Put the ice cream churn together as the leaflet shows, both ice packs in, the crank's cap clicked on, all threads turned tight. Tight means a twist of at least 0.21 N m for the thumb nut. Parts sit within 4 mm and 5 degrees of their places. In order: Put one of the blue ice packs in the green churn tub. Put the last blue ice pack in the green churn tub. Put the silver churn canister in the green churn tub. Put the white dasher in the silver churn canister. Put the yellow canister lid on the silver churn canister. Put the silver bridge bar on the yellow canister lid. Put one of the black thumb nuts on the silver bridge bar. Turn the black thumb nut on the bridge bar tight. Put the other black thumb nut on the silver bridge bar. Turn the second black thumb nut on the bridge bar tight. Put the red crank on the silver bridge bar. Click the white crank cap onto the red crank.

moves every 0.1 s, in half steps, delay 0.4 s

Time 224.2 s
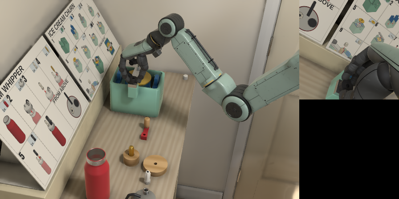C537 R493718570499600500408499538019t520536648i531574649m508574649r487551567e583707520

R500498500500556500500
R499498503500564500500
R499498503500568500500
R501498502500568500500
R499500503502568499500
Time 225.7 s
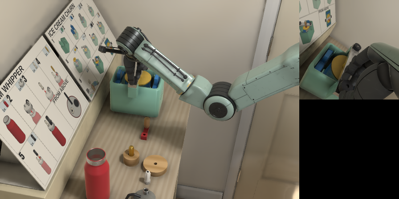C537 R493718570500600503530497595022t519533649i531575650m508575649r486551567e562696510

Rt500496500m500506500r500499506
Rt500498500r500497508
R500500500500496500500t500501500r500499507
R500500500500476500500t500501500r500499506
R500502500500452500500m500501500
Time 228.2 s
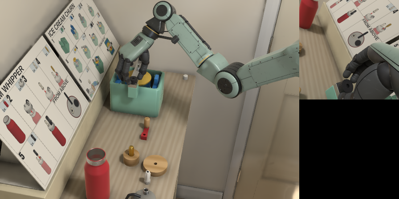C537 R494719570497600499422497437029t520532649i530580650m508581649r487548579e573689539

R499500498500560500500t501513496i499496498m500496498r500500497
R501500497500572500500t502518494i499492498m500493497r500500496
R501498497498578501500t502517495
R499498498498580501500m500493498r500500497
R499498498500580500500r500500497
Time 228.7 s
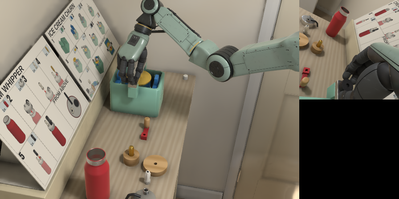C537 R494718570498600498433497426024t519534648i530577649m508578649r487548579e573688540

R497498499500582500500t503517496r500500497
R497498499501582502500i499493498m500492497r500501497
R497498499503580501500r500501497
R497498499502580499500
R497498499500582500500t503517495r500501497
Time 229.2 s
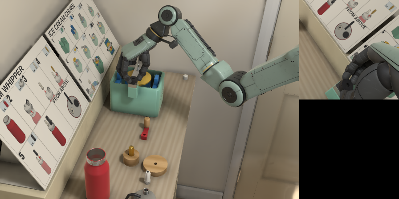C537 R494718570497600499400497491021t519536648i530576649m508577649r487548573e582704527

R498500501500582500500
R496498502502580499500
R496498502502580499500m499493498r500502499
R498498501502582499500
R499498503502582499500
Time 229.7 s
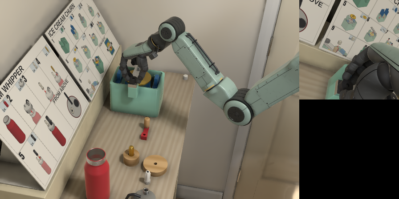C537 R494718570497600500422498563021t519536648i531576649m508576649r487550569e582709515

R497498504502580499500t503516496i499494499
R499498503501574497500t501507498i500497499m500497499
R500498504501564497500t501500500i500501500m500501500
R500498504502542499500t500499500
Ri500502500m500502500
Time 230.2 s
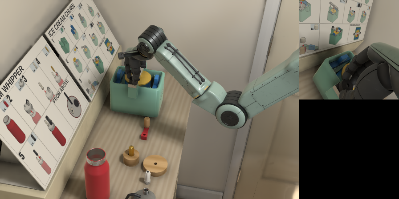C537 R494718570498600502487498599021t519536648i531575649m508576649r486552568e570703510

hold
Rt501500499i500503500m500503500
Rt500498499i500503500m500503500
Ri500502500
Rt500498500
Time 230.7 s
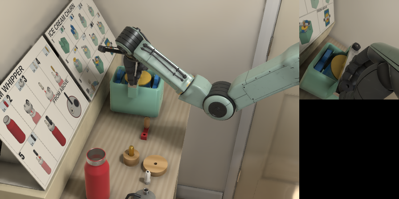C537 R494718570500600503526497597025t519533649i531577649m508577649r486552568e563697510

R500500500500484500500t500499500
R500500500500460500500t500500501
R502500499500440500500i500501500m500501500r500498505
R502500499500428500500t501500500i500502500r500499506
R502500499500422500500i500502501m500501501r500499506
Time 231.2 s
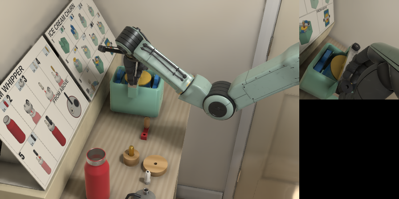C537 R493718570500600503524497597031t519530648i531580649m508581649r486552568e564698510

R502500499500420500500i500502501m500501501r500499506
R500500500501420502500r500498505
R500500500499420503500r500498504
R500500500498420501500r500499503
R501500502498420501500
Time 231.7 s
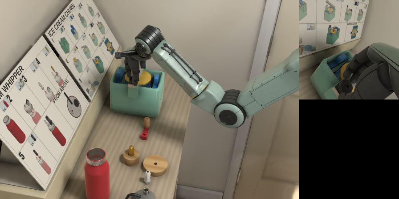C537 R494718570499600502462497593033t520530648i531582650m508582650r487550574e577707511

R501500502499420503500
R500500500499420503500
R502500499498420501500
R500500500497418499500
R500500500497420499500
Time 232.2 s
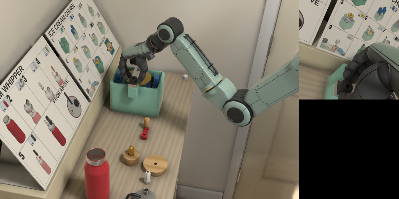C537 R493718570498600502409497540033t520530648i531582650m508582650r487548580e583708520

R501500502498420501500i500499500m500499500
R500500500498420501500t500503501i500496500m500495500
R500498500499422498500i500495500
R500496500499430498500t500504500i500495500m500495500
R500498500498438501500i500499500m500499500
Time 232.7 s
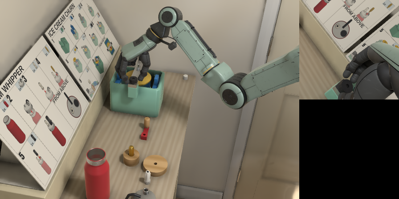C537 R493718570497600500406497465033t520530648i531582650m508582650r487548580e578697534

R499498498498472501500t500506498i500497499m500497499r500500499
R501498497499520498500t501513497i499494498m500494498r500500497
R502500499499554498500t501520494i499491497m500491496r500500496
R502500499500570500500
R501500497500578500500t503518495i499491498r500500496
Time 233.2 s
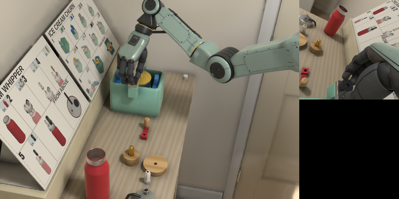C537 R493718570497600498446496416025t520534649i531578650m508577650r487548580e568681543

R499498498500580500500
R499498498500580500500r500500497
R499500498501580502500r500501497
R499500498501582502500
R499498498500582500500t503516496i498493498m499493498r500501497
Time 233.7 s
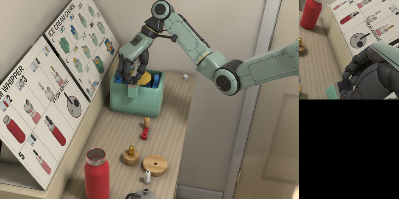C537 R494718570497600498409497458020t518536648i531576650m508575649r487548574e579698533

R497498499502580499500r500501497
R497498499502580499500t504515496m500494498
R498500501502582499500m500495498r500501498
R498500501502580499500t503514496i499494498m500496498r500502499
R498498501502580499500t502513496
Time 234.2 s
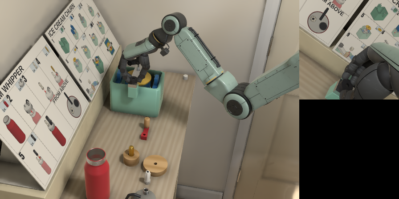C537 R494718570497600500406497533020t519536648i531576650m508574649r487550570e584708519

R498498501502582499500t502512497
R498498501502582499500t502513496
R498498501501582497500t503516496i499493498m500495498
R499498503499574498500t501508498i500496499m500498499
R499498503502566499500t500499500i500500501m500499500
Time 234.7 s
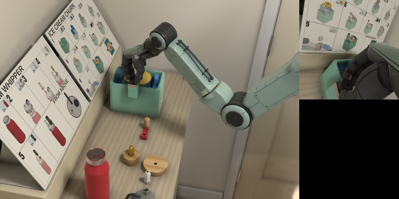C537 R494719570498600502455498589021t520535648i530576650m508574649r487552568e577707511

R499498503502546499500i500501500m500501500
R501498502501522497500t501500500m500501500
R501498502t501500500i500502500m500501500
R498498501500500500500t501500500i500502500m500502500
Rt501497500i500505500m500505500
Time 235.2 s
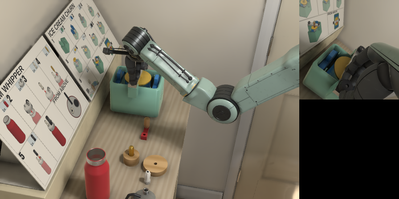C537 R494718570499600503521498598023t519534648i531576650m508574649r487552568e564698510

Rm500504500
R501500502t501497499
Rt500499500m500503500r500498503
R500500500500488500500r500497507
R500500500500464500500i500501500r500497508
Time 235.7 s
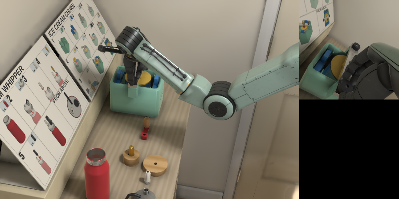C537 R494718570500600503526497596029t519531649i530580650m508578649r487552568e563697510

R502500499500444500500m500501501r500499507
R502500499500430500500r500500505
R502500499500422500500
R502500499501420502500r500500502
R500502500501420502500
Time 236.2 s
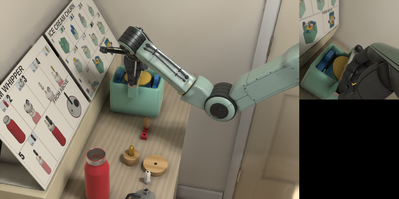C537 R493718570500600502508498600034t519529649i530582650m508582649r487549575e568701510

R500502500500420500500
R500500500498420501500
R500500500499420503500
R501500502499420503500
R501500502498420501500
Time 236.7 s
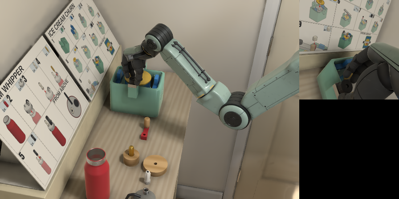C537 R493718570499600503438497579034t519529649i530583650m508582650r487549579e581709513

R500500500498420501500
R500498500498420501500
R501500502497420499500
R501500502497420499500
R500498500498420501500t500504500i500497500m500496500
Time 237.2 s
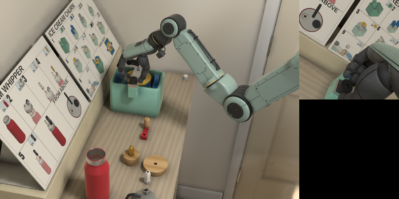C537 R493718570497600501401497514034t519529649i530583650m508582650r487549579e583705525

R502498499500422500500t500505500i500496500m500495500
R502498499499428498500t500505500i500496500m500494500
R499498498499436498500t500505500i500496500
R499498498500464500500t500500499i500501500m500499500
R500498500498512501500t500506498i500498499m500497498r500500499
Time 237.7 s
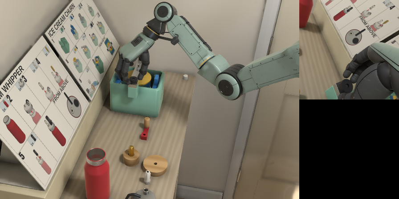C537 R493719570497600499419497441031t520531649i530581650m508580650r487549579e574691538

R502498499497548499500t500513496i499495498m500494497r500500496
R502500499500568500500t501518495i499492498m500492496
R499500498500576500500m500492497r500500496
R499498498500578500500r500500497
R499500498500578500500i499493498m500492497r500500497
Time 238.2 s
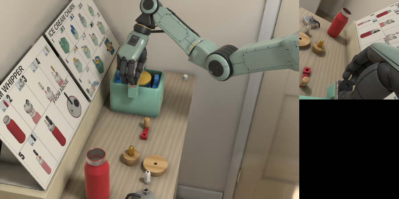C537 R493718570498600498436497423023t520535648i530578649m508576650r487549579e572687541

R499500498500580500500t503517495r500501497
R499498498500582500500r500501497
R499498498500580500500
R497500499503580501500t504517495r500501497
R497498499502580499500
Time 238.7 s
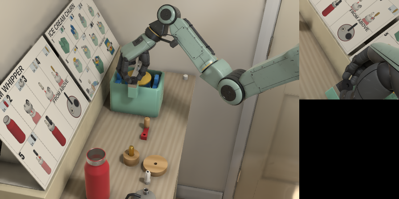C537 R494719570497600499401497485020t519536648i531576649m508575649r487549573e582703528

R498498501502580499500
R498498501502580499500r500501498
R498498501502580499500
R498498501502580499500
R498498501501580497500
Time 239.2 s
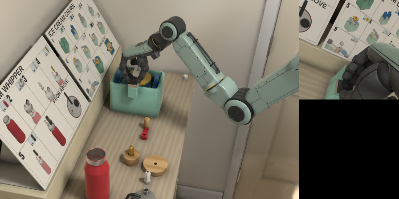C537 R494719570497600500418497558020t520536648i531576649m508575649r487551569e583709515

R496498502501582497500
R499498503501578497500t501511498i499496499m500496499
R499498503501566497500t500502500i500499500m500499500
R499498503501550497500t501500500i500501500m500501500
R499498503499526498500t501500500i500501500
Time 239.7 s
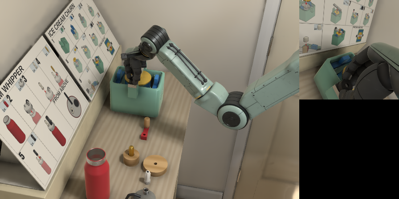C537 R494719570498600502481498598020t520536648i531576649m508574649r487552567e572704510

R501498502500508500500t501500500i500502500m500501500
Rt501500499i500502500m500502500
Rt501498499i500504500m500504500
Rt501498499i500502500
hold
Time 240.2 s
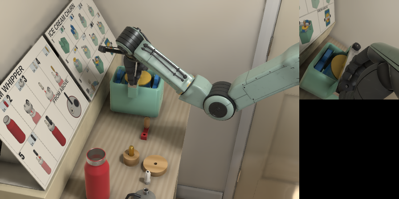C537 R494718570500600502526498596024t519533649i531577649m508576649r487552567e564697510

R500500500499490498500
R500500500499468498500i500501500m500502500r500498505
R500502500500448500500t499499501i500502501m500503501r500498506
R502502499501432502500r500499506
R502500499501424502500r500499507
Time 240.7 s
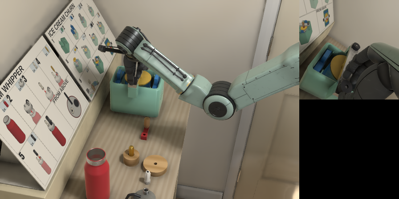C537 R494718570500600503525498597030t520531648i531580649m508579649r487552567e564697510

R502500499501420502500r500499506
R500500500500420500500r500499505
R500500500500420500500
R500500500499420503500
R503502501499420503500r500500501
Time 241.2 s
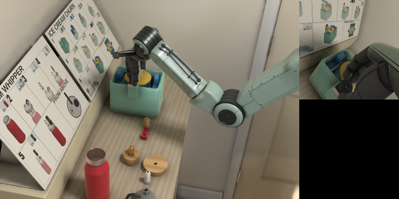C537 R493718570499600502468497595034t520530649i531582650m508582650r487549576e576707511

R501500502498420501500
R500498500498420501500i500501500
R500500500498420501500
R500500500498420501500
R501500502498420501500
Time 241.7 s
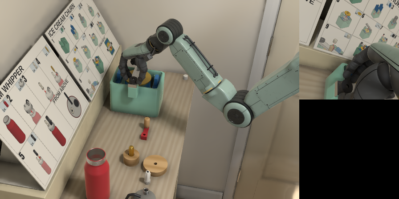C537 R494719570498600502411497546034t520530649i531582650m508582650r487548579e583708519

R501500502498420501500
R500498500497420499500t500503500i500497500m500497500
R500498500499422498500t500505500i500494500m500494500
R500498500500426500500t500505500
R502498499498434501500t500505500i500495500m500495500
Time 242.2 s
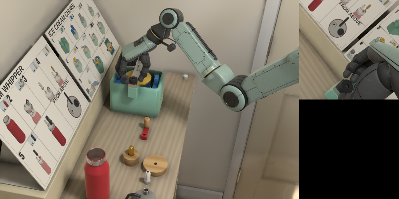C537 R493719570497600500404497471034t520530649i531583650m508582650r487548580e579698533

R502498499499456498500t500501499i500499499m500499499
R499498498499500498500t500508498i499496499m500496498r500500498
R499498498500542500500t500515496i499493498m500493497r500500496
R502500499500566500500t501519495i499492498m499492497
R502500499500574500500t502519495i499492498m499491497r500500496
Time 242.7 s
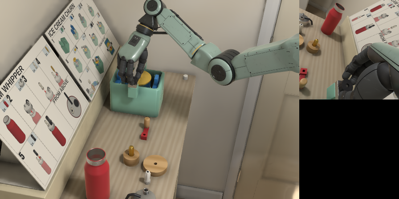C537 R494719570497600498443497418024t520534649i531577650m508577650r487548580e569682543

R500500500500578500500m499490497r500500497
R497500499500580500500r500500497
R497500499500580500500t502517495m500491497r500501497
R500500500501578502500t501515496i499494498m500493497r500501497
R498500501501578502500t501513496i499495498m500494497r500501497
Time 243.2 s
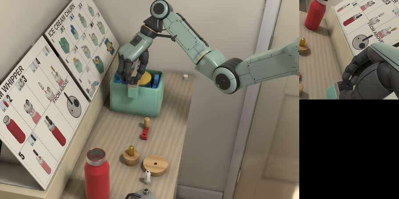C537 R494719570498600499412497453021t519536648i531575650m508576650r487549575e578697534

R498500501500580500500t501512497i499496499m500494498r500501497
R498500501500580500500t501511497m500495498r500501497
R498500501502580499500t501512497r500501498
R498500501501580497500t501513497m499494498r500502499
R499500503499580498500t501512497
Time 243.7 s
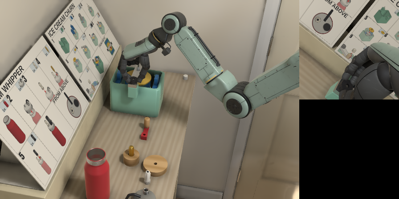C537 R494719570496600500404497527021t520535649i531574649m508575650r487550570e584708520

R499500503499580498500
R501500502501580497500
R501500502501580497500t501511497m500496498
R501500502501578497500t501508498i500497499m500497499
R501498502501570497500t500502500i500499500m500499500
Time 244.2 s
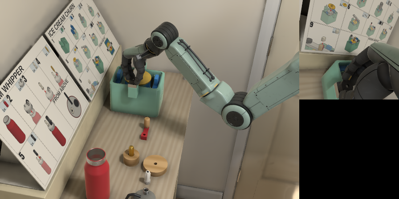C537 R493719570497600501450497587021t520535649i530575650m508575650r487552568e578707511

R501498502499554498500t499500500i500501500m500501500
R501498502499530498500t500499500
Ri500502500m500501500
Rt501500500i500502500m500502500
R500500500t501498499i500504500m500504500
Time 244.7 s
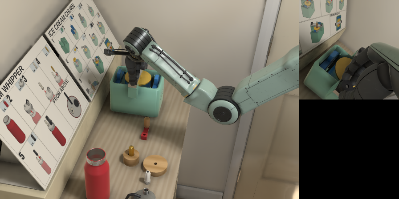C537 R493718570499600503518497598023t519533649i531574650m508576650r487552568e564698510

Rt500496499i500506500m500506500r500498504
Rr500499506
R500500500500494500500t500499500r500499506
R500500500500474500500r500499506
R500500500500452500500r500498505
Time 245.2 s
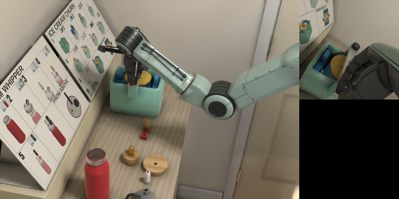C537 R494718570500600503527498596029t520531649i530578650m508579650r487552568e563697510

R502502499500434500500t500501500r500498505
R502500499501424502500
R502500499501420502500
R500500500501420502500
R500500500500420500500
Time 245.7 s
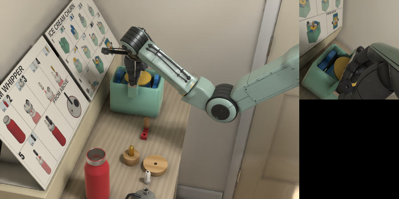C537 R493718570500600502501498600035t519529648i531582650m508583650r487549577e570703510

R500500500498420501500
R501500502499420503500
R501500502499420503500
R502500499498420501500
R500500500498420501500
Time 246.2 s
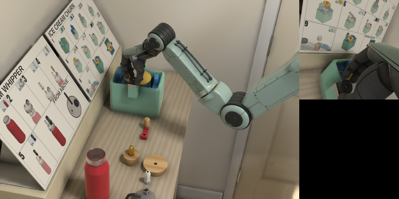C537 R493718570499600502431497573034t519529648i531582650m508583650r487548580e582709514

R500500500498420501500
R501500502498420501500
R501498502498418501500
R500498500497420499500t500501500i500498500m500498500
R500498500499422498500t500504500i500496500m500495500
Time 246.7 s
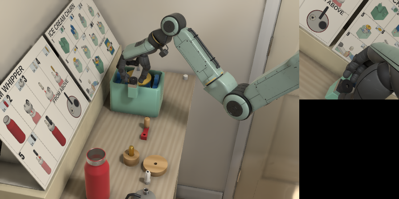C537 R493719570497600501400497505034t519529648i531582650m508583650r487548580e582704526

R500498500500424500500i500496500
R500498500498432501500t500504500i500495500m500495500
R500498500497448499500t500503500i500496500m500496500
R501498497499492498500t500503500
R502500499500536500500t500499500i500499500m500499500
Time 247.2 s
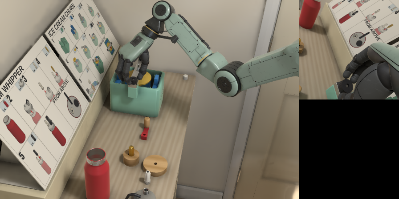C537 R494719570497600499425497434029t520531648i531580650m508580650r487548580e573688540

R502500499500562500500t501506499i500497499m500497499r500500499
R502500499500574500500t502514496i499494498m500494497r500500496
R500500500500578500500t503519495i499491497m500491496
R499500498500580500500r500500496
R499500498500580500500t502518495m499490496r500500497
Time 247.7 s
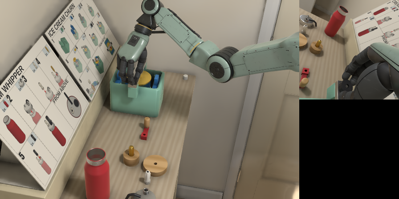C537 R494719570497600498432497427024t519533649i531576650m508576650r487548580e573689539

R500500500500580500500r500500497
R500500500501580502500r500501497
R500500500501580502500r500501497
R498500501500580500500
R498500501502580499500t502517495m500491497r500501497
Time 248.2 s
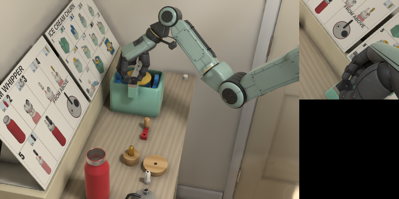C537 R494719570497600499400497494021t520535648i531575649m508575649r487549574e582704526

R498500501502580499500
R498500501502580499500
R498500501501580497500t502516496m500492497r500501498
R499500503501580497500i499493498
R499500503499580498500t502516496m500493497r500501499
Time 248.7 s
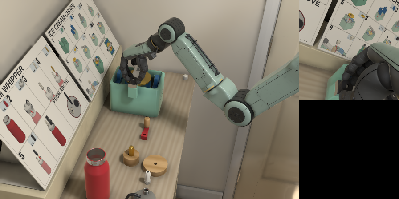C537 R494719570497600501424497565021t520535648i531575649m508575650r487550570e582709514

R499500503499580498500t501513497i499495499m499494498
R499500503501572497500t500505499i499498500m500498499
R501498502501558497500t500500499i500501500m500501500
R501498502501536497500t501500500
Rt501500500i500502500m500501500
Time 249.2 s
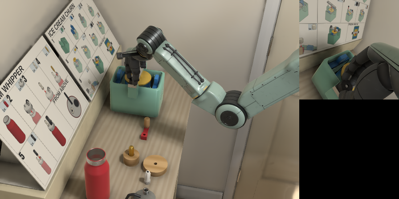C537 R494719570498600502491498600021t520534648i531574649m509574650r487551567e570702510

Rt501500500i500502500m500501500
R500500500t501499500i500503500m500503500
Rt500497500i500505500m500506500r500498503
Rt500497500i500505500m500506500r500499506
Rr500499506
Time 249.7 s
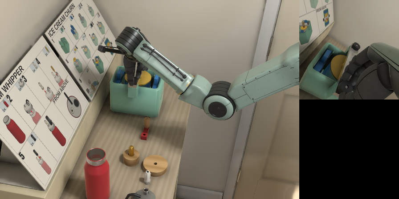C537 R494718570500600503527497596026t519531649i531576650m508576650r487551567e563697510

R500500500500498500500t500501500i500502500r500499507
R500500500500478500500r500499506
R500500500500454500500r500499505
R502500499500438500500
R502500499500426500500
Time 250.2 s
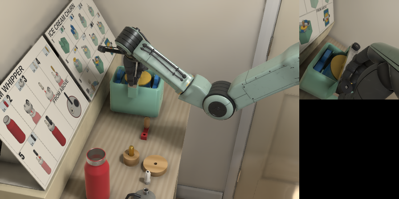C537 R494718570500600503526497596035t519528649i531581650m508582650r487550573e563697510

R502500499501420502500
R503500501499420503500
R500500500498420501500
R500500500500420500500
R500502500501420502500r500500501
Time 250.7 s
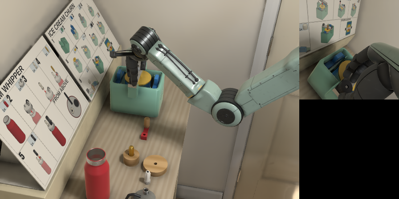C537 R493718570499600503474497596034t519530649i531582650m508583650r487549579e575706510

R501500502499420503500
R503500501498420501500
R500500500498420501500
R500500500498420501500
R500498500498420501500
